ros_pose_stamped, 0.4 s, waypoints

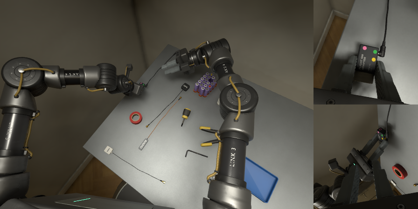R 682 -88 146, -18 90 -40, -19 -43 -88, 22. L 636 50 37, 46 -21 -86, -35 -93 4, 29. Base. Camera 206 -153 793, 41 12 -90, 12 -99 -7
right_pose: {position: {x: 0.6816, y: -0.0875, z: 0.1455}, orientation: {x: -0.836, y: 0.030, z: 0.129, w: 0.532}}
right_gripper: {position: 0.0221}
left_pose: {position: {x: 0.6363, y: 0.0496, z: 0.0374}, orientation: {x: 0.951, y: -0.170, z: 0.252, w: 0.064}}
left_gripper: {position: 0.0293}
base: {forward: 0.0000, left: 0.0000, turn_left: 0.000}

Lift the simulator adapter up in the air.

right_pose: {position: {x: 0.6820, y: -0.0783, z: 0.1414}, orientation: {x: -0.836, y: 0.030, z: 0.129, w: 0.532}}
left_pose: {position: {x: 0.6483, y: 0.0438, z: 0.0773}, orientation: {x: 0.948, y: -0.140, z: 0.218, w: 0.186}}
left_gripper: {position: 0.0003}
base: {forward: 0.0002, left: 0.0000, turn_left: 0.000}
